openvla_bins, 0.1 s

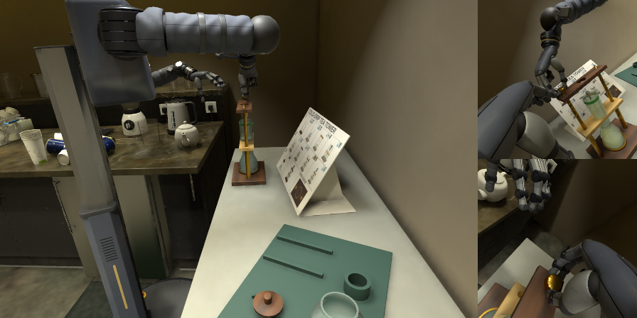R 27 -267 1196, 7 93 36, 2 -37 93, 17, tips 13 29 124, 24 62 125, 6 61 124, -10 40 60, -21 39 55. L -126 -298 1279, 45 89 -8, -71 40 58, 96, tips 15 12 123, 21 -106 124, 4 -106 125, -13 -107 122, -28 -104 102. Camera 1383, -7 -93 -37

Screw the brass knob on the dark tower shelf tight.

129 128 128 130 160 141 6 128 128 128 128 128 128 128 128 128 128 128 128 128 128 128 128 128 128 128 128 128 255 128 128 128 128 128 128 128 128 128 128 128 128 128 128 128
